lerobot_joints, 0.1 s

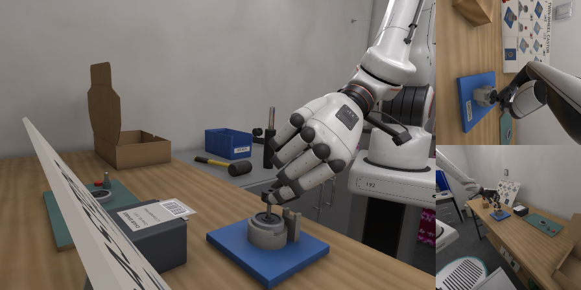R joints 10 4 135 -125 22 71, 574 -188 116, 12 -66 -74, 98 21 -3, 13, tips 22 41 176, 22 85 178, 9 64 89, -15 61 79, -31 60 72. Torso joints 521. Base. Camera 1014 -46 291, -84 -51 -21, -52 85 3
{"j1.pos": 9.9, "j2.pos": 3.7, "j3.pos": 135.3, "j4.pos": -125.4, "j5.pos": 21.8, "j6.pos": 71.2, "grip.pos": 9, "thumb_x.pos": 22.0, "thumb_y.pos": 40.8, "thumb_z.pos": 176.4, "index_x.pos": 22.5, "index_y.pos": 85.4, "index_z.pos": 178.2, "middle_x.pos": 9.4, "middle_y.pos": 64.2, "middle_z.pos": 88.7, "ring_x.pos": -14.7, "ring_y.pos": 61.0, "ring_z.pos": 79.4, "little_x.pos": -31.1, "little_y.pos": 59.5, "little_z.pos": 72.4, "t1.pos": 521.3, "forward.pos": 0.0, "left.pos": 0.0, "turn_left.pos": 0.0}

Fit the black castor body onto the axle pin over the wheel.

{"j1.pos": 9.9, "j2.pos": 4.3, "j3.pos": 135.5, "j4.pos": -128.2, "j5.pos": 22.4, "j6.pos": 73.7, "grip.pos": 0, "thumb_x.pos": 24.1, "thumb_y.pos": 56.6, "thumb_z.pos": 172.4, "index_x.pos": 24.5, "index_y.pos": 71.3, "index_z.pos": 174.0, "middle_x.pos": 9.3, "middle_y.pos": 64.4, "middle_z.pos": 89.5, "ring_x.pos": -15.0, "ring_y.pos": 61.5, "ring_z.pos": 78.9, "little_x.pos": -30.1, "little_y.pos": 58.8, "little_z.pos": 72.4, "t1.pos": 521.3, "forward.pos": -0.1, "left.pos": -0.2, "turn_left.pos": 0.0}
